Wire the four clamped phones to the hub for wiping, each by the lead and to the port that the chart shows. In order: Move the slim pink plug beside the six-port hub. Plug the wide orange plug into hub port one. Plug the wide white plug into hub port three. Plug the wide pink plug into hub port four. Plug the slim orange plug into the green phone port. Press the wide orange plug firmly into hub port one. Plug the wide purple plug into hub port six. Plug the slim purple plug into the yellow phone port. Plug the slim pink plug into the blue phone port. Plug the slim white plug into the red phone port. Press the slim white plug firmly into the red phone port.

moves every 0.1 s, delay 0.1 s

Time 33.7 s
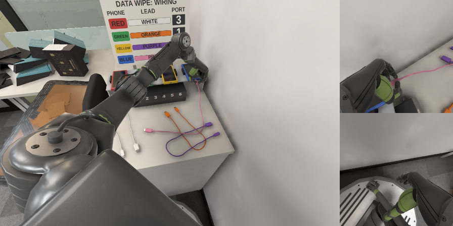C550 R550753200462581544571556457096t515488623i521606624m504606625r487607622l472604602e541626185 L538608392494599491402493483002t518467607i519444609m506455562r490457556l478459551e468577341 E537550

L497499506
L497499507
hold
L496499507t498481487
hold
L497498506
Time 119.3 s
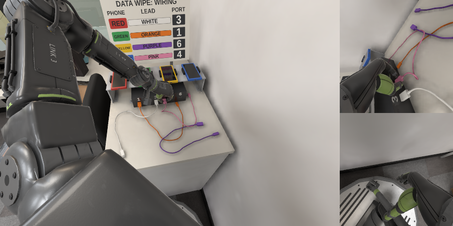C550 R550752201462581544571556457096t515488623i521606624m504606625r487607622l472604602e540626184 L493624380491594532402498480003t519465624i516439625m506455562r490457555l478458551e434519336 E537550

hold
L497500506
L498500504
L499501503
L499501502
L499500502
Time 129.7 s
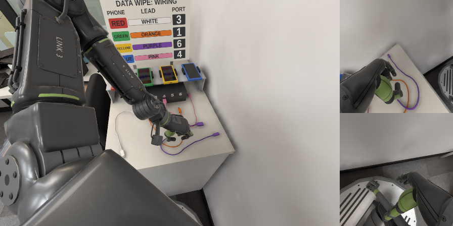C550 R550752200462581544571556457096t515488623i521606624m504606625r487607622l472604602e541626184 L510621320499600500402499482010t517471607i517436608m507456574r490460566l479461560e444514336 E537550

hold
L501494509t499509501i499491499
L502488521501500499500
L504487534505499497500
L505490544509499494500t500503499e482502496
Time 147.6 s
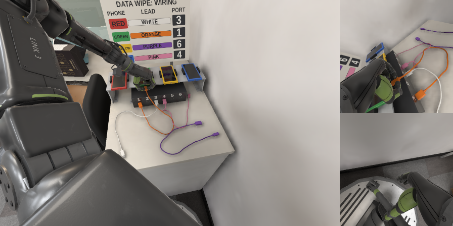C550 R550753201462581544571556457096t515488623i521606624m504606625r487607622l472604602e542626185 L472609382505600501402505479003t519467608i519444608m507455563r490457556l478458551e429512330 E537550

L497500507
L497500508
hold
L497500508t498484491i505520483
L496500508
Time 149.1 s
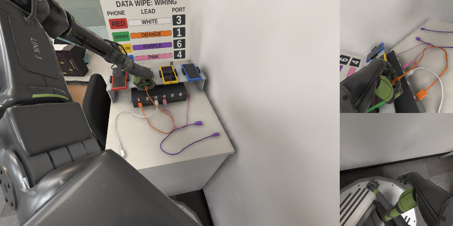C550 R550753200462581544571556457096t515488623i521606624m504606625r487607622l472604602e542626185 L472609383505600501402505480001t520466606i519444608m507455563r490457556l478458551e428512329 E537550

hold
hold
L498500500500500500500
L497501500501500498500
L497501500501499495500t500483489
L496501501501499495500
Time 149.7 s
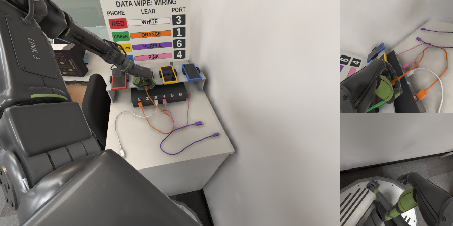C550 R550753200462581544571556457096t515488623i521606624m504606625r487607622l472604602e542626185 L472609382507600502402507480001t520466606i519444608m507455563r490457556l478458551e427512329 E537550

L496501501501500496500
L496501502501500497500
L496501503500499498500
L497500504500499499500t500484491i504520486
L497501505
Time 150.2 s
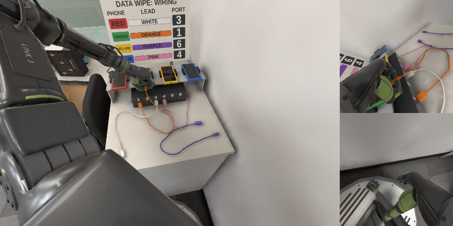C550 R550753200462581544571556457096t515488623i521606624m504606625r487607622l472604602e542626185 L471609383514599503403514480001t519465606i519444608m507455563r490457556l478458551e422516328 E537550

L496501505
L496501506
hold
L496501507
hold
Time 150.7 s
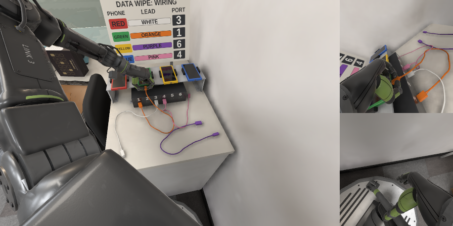C550 R550753201462581544571556457096t515488623i521606624m504606625r487607622l472604602e542626185 L471609383515599503403515480001t519465606i519444608m507455563r490457556l478458551e422517329 E537550

L496501508
L496501509
hold
L495501510
hold
L499501502500500500500
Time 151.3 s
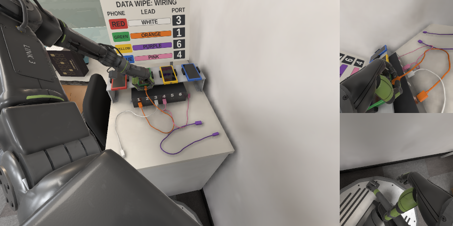C550 R550753201462581544571556457096t515488623i521606624m504606625r487607622l472604602e541626186 L471609384515599503403515480001t520465606i519444608m507455563r490457556l478458551e422517329 E537550

L498501501
Lt500484490i504519486
hold
hold
hold
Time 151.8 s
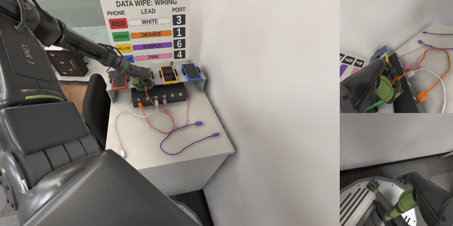C550 R550753200462581544571556457096t515488623i521606624m504606625r487607622l472604602e542626185 L472609383515599503403515480001t520465605i519444608m507455563r490457556l478458551e422517328 E537550

L497501502500499501500
L497501501
L497500501
hold
hold
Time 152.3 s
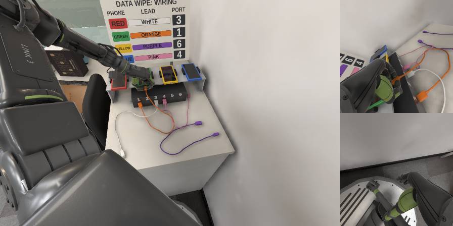C550 R550753200462581544571556457096t515488623i521606624m504606625r487607622l472604602e542626185 L471609383515599503403515480001t520465605i518444608m507455563r490457556l478458551e422516328 E537550

L497501501500499499500
L497501501500499497500
L496501501501500497500
L496501502501500496500
L496501502500499496500
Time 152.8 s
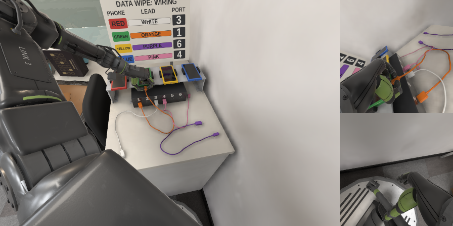C550 R550753200462581544571556457096t515488623i521606624m504606625r487607622l472604602e542626185 L471610383518598504404519480001t519465605i518443609m507455563r490457556l478458551e420518327 E537550

L496501503500499497500
L496501504
hold
L496501505
L496501506
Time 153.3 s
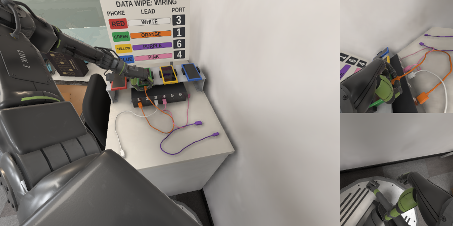C550 R550753200462581544571556457096t515488623i521606624m504606625r487607622l472604602e542626185 L471610383522597504405523480001t519465605i518443609m507455563r490457556l478458551e417520327 E537550

L496501507
hold
L496501507
L495501508
hold
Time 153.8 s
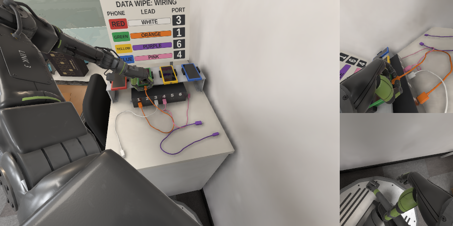C550 R550753201462581544571556457096t515488623i521606624m504606625r487607622l472604602e541626185 L471610384522597504405523480001t520465605i518443609m507455563r490457556l478458551e417521328 E537550

L495502509
L495502509
L495502509
L494502510
hold
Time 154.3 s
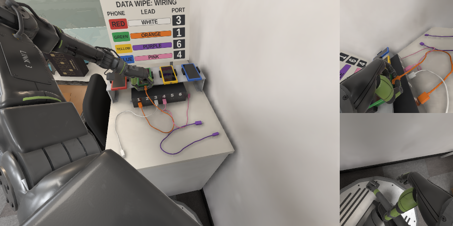C550 R550753201462581544571556457096t515488623i521606624m504606625r487607622l472604602e541626186 L471610384523597504405523480000t521465605i518443609m507455563r490457556l478458551e418521328 E537550

L500501501500500500500
hold
hold
L499500501499500500500
hold
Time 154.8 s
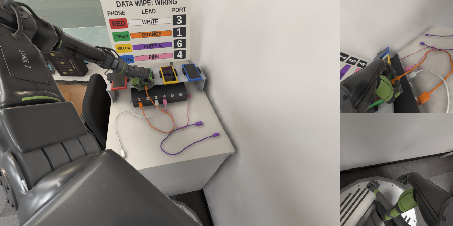C550 R550753200462581544571556457096t515488623i521606624m504606625r487607622l472604602e542626185 L472610384523597504405523481000t520465605i518444609m507455563r490457556l478458551e418521327 E537550

hold
L499500500
hold
L500500499
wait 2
Lt500492497i502511494
Lt501500500i500501500
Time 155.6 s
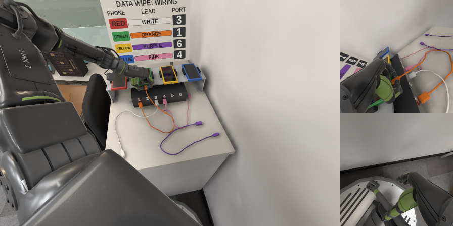C550 R550753200462581544571556457096t515488623i521606624m504606625r487607622l472604602e542626185 L472610383523597504405523481000t520465605i518444609m507455563r490457556l478458551e418521327 E537550

L500500499t500502500i500498500
Lt500504501i500496499
Lt498511500i499489499m500501503r500501502l500501501
Lt497518501i498482498m500501506r500500504l500500503
Lt497511501i498486499r500501504l500501503
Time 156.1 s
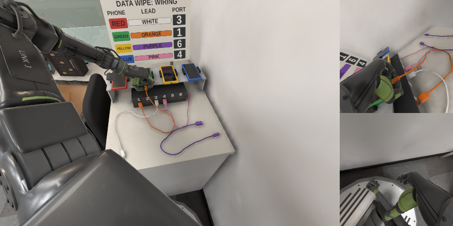C550 R550753200462582544571556457096t515488623i521606624m504606625r487607622l472604602e542626184 L472610383523597504405523480008t520470606i518438608m507455563r490457556l478459551e418521327 E537550

Lt498504500i499494499m500500506r500502507l501503504
Lt499499500m500500506l501502505
Li500502500
Lr500500502
Ll500500502
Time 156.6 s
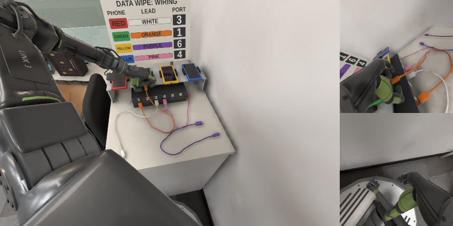C550 R550753200462581544571556457096t515488623i521606624m504606625r487607622l472604602e542626184 L472610383523597504405523480024t517480606i516426607m507457573r490460565l478461558e418521327 E537550

Lr500500501
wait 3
L500491492
L500483483
L498479469502500503500
L494481456503500505500
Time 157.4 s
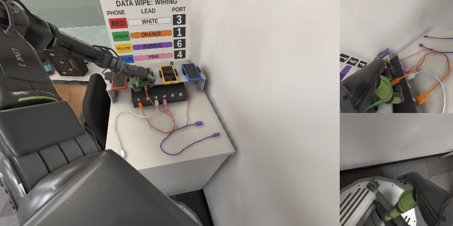C550 R550753200462582544571556457096t515488623i521606624m504606625r487607622l472604602e542626184 L472607380523597504405523480023t517480606i516427607m507456574r490460566l478461560e417517324 E537550

L492485449504500507500
L491491448504500508500
L491496448504500509500
L491499450504500509500
L493500459503501507500
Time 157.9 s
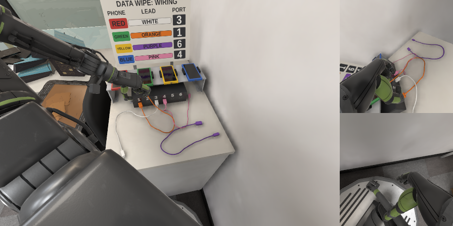C550 R550753200462581544571556457096t515488623i521606624m504606625r487607622l472604602e542626185 L467601354511599511403513481023t517480606i516427607m507456574r490460566l478461560e411501305 E537550

L496500471502501505500
L499500485
L501500496500500501500
hold
hold
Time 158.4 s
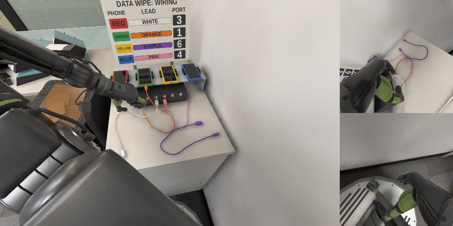C550 R550753200462581544571556457096t515488623i521606624m504606625r487607622l472604602e542626185 L465601341503599515402506482023t517480606i516427607m507456574r490460566l478461560e410496296 E537550

hold
hold
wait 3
Lt500500501i500499502
Lt501505508i499493510
Lt502515516i498481517
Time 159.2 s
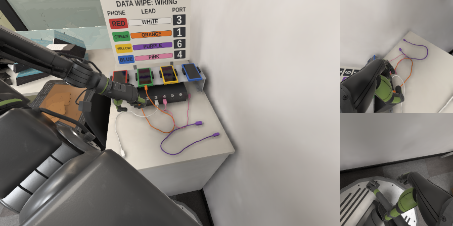C550 R550753200462581544571556457096t515488623i521606624m504606625r487607622l472604602e542626185 L465601341503599515402506482024t517480607i516426609m507456574r490460566l478461560e410496296 E537550

Lt501526516i499474514
Lt498527508i500480506
hold
Lt497508499i500495499
Li500496499
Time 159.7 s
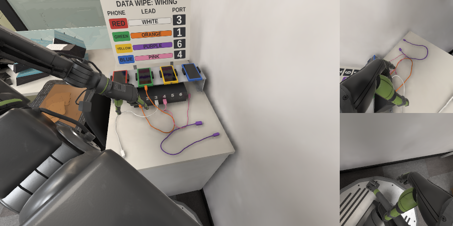C550 R550753200462581544571556457096t515488623i521606624m504606625r487607622l472604602e542626185 L465601341503599515402506482068t516510623i515398625m507456574r490460566l478461560e410496296 E537550

Lt499501500
L501499502t500485501i500511501
L501499506t500489501i500512501
L501500510t500487501i500513501
L501503514502500501500t500489500i500512500
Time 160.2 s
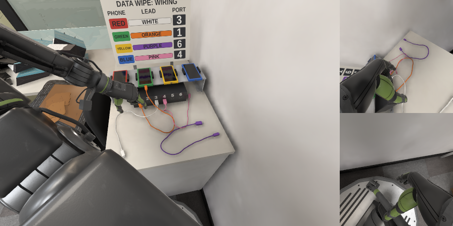C550 R550753200462581544571556457096t515488623i521606624m504606625r487607622l472604602e542626185 L465601344503599515402506482053t515500624i515408625m507456574r490460566l478461560e410496298 E537550

L501507516503500502500t500488500i500512500
L500510515503500503500t500488500i500511500
L500511514504500503500t500489500i500511500
L501512513504500503500t500490500i500511500
L501514513504499503500t500491500i500506500
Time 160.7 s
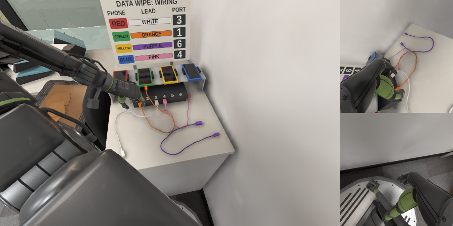C550 R550753200462581544571556457096t515488623i521606624m504606625r487607622l472604602e542626185 L464607352499598521402502483027t515483625i515425626m507456574r490460566l478461560e410501304 E537550

L501514512504499502500t500501500i500503500
L501514511504500502500t501490498i502514497m500500499r500500499l501500499
L501514512504500502500t500499499i500503499m500500501r500500501l501500500
L502514512503500502500t501486497i501512497m500500499r500500498l501500498
L503513513502500502500t500502501i499493502m499500501r500500501l500500501
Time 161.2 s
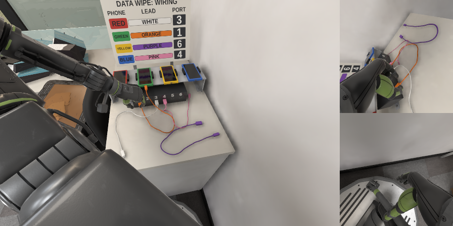C550 R550753200462581544571556457096t515488623i521606624m504606625r487607622l472604602e542626185 L464614358495596527402500482015t515475624i516435624m507456574r490460566l479461559e408508309 E537550

L503512512t500502501
L503509510501500500500r500500501l500500501
L502507510
L500508512
L499510514
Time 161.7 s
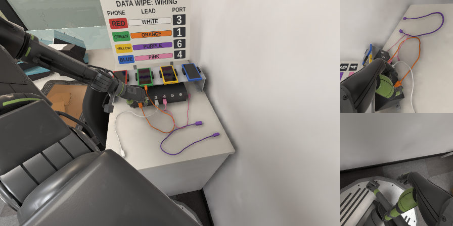C550 R550753200462581544571556457096t515488623i521606624m504606625r487607622l472604602e542626185 L464621365494596528402499482018t515476624i515430626m506456574r490460566l479461560e409515316 E537550

L499510514
L499508512
L499505508
L500502504
hold
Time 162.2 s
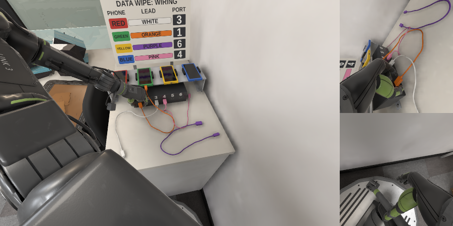C550 R550753200462582544571556457096t515488623i521606624m504606625r487607622l472604602e542626184 L463625370494596528402499482018t515477624i515430626m506456574r490460566l479461560e410519319 E537550

hold
Lt500496500i500506499
Lt500495500i500507499
Lt500495500
Lt500495500i500504500
Lt500496500i500499500
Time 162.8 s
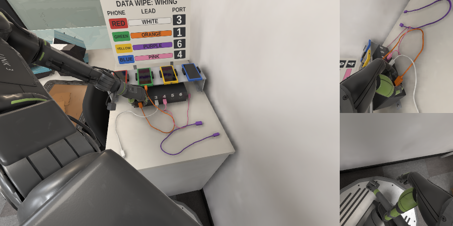C550 R550753200462582544571556457096t515488623i521606624m504606625r487607622l472604602e542626184 L463625371494596528402499482011t515472624i515435625m506456574r490460566l479461560e410520320 E537550

Lt500496500
Lt500496500
Lt500496500
Lt499496500
Lt500497499i500502499
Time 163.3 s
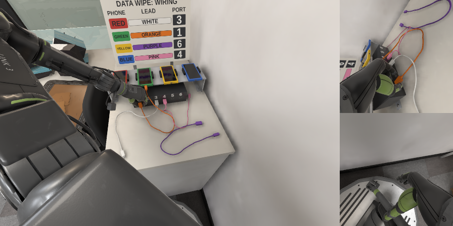C550 R550753200462582544571556457096t515488623i521606624m504606625r487607622l472604602e542626185 L463625371494596528402499482006t515467624i516434625m506456574r490460566l479461560e410520320 E537550

Lt501484494i502516495m500500498r500500498l500499498
Lt503472487i504528489m500500497r500500497l501500497
Lt504467483i506533485l501500497
L502499499i504531485m500500497r500500497l501499497
Lm501500497r500500497l501500497
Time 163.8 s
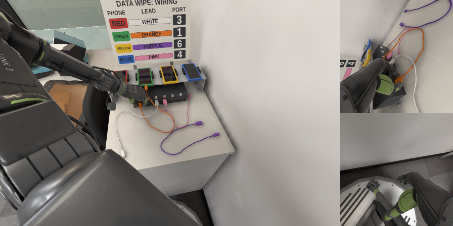C550 R551753200462582544571556457096t515488623i521606624m504606625r487607622l472604602e542626184 L463625371493596529402499481002t516465624i521438625m506456572r490460564l479461557e410520320 E537550

Lm501500497l500500498
Lm500500497r500500497l500500498
hold
Li506529486m500500497r500499497l500499498
hold
Lm500500497r500499498l500499498
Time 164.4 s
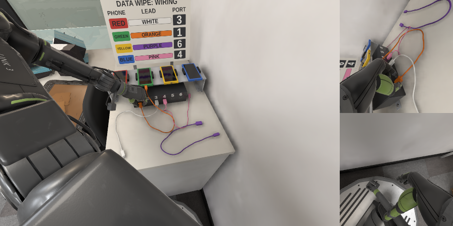C550 R551753200462582544571556457096t515488623i521606624m504606625r487607622l472604602e542626185 L463625371494596528402499482002t515464624i515438624m506456566r490460558l479460553e410520320 E537550

hold
hold
Lm500499498r500499499l500499499
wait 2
L501499500t505467484r499499499
L500499500
L499499501
L499499501
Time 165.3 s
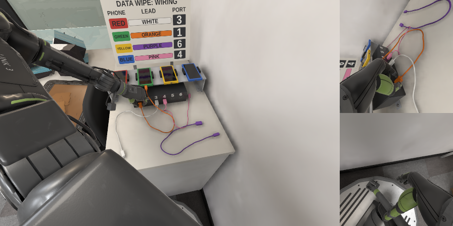C550 R550753200462581544571556457096t515488623i521606624m504606625r487607622l472604602e542626185 L463625371494596528402499482003t515464624i515438624m507455562r490458556l478458551e410520320 E537550

L498499501
L498499502
hold
L499500503
hold
